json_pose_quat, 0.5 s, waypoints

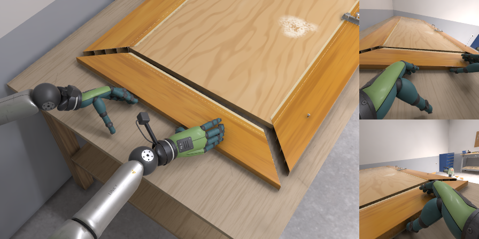R 703 18 33, 63 48 -61, 76 -55 35, 96, tips 15 -9 123, 21 106 124, 4 106 125, -12 108 121, -28 104 102. L 544 177 30, 38 -61 -69, -88 -48 -5, 96, tips 15 12 123, 21 -106 124, 4 -106 125, -13 -107 122, -28 -104 102. Camera 311 -485 952, 32 49 -81, 83 -55 -1
{"right": {"position": [0.703, 0.018, 0.033], "rotation": [0.042, -0.762, -0.474, -0.440], "gripper": 0.096, "thumb": [0.015, -0.009, 0.123], "index": [0.021, 0.106, 0.124], "middle": [0.004, 0.106, 0.125], "ring": [-0.012, 0.108, 0.121], "little": [-0.028, 0.104, 0.102]}, "left": {"position": [0.544, 0.177, 0.030], "rotation": [0.179, 0.787, -0.477, 0.347], "gripper": 0.096, "thumb": [0.015, 0.012, 0.123], "index": [0.021, -0.106, 0.124], "middle": [0.004, -0.106, 0.125], "ring": [-0.013, -0.107, 0.122], "little": [-0.028, -0.104, 0.102]}}

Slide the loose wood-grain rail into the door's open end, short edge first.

{"right": {"position": [0.705, 0.024, 0.024], "rotation": [0.059, -0.766, -0.469, -0.436], "thumb": [0.016, -0.007, 0.124], "ring": [-0.015, 0.093, 0.125], "little": [-0.031, 0.101, 0.103]}, "left": {"position": [0.547, 0.179, 0.030], "rotation": [0.178, 0.788, -0.477, 0.347]}}
